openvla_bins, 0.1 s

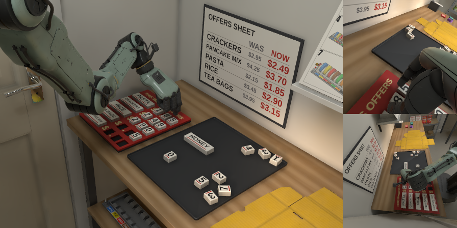R -8 -22 1383, 9 73 68, 75 40 -53, 23, tips 20 27 149, 19 85 150, 8 52 88, -13 48 79. Camera 775, 2 -85 -53

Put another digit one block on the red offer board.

144 134 118 122 110 120 52 128 128 128 128 128 128 128 128 128 128 128 128
